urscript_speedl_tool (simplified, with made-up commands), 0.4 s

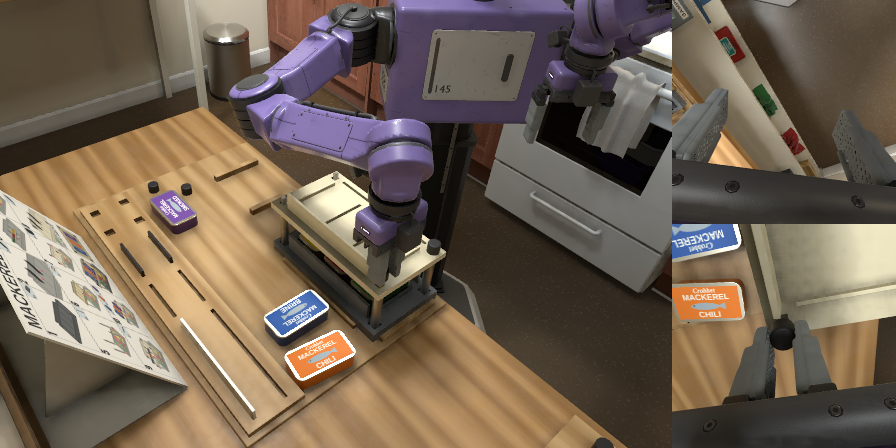R 96 595 564, 1 100 -1, 77 0 64, 21. L 403 499 805, 0 100 0, 100 0 4, 94. Base. Camera 757, 3 67 74, 100 -4 0

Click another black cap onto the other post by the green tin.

right: speedl(in_tool([0.002, 0.002, 0.014, 0.00, 0.00, 0.00]), a=5)
right: rq_move(254)
left: speedl(in_tool([0.000, 0.000, 0.000, 0.00, 0.00, 0.00]), a=5)
left: rq_move(0)
set_base([0.000, 0.000, 0.000])
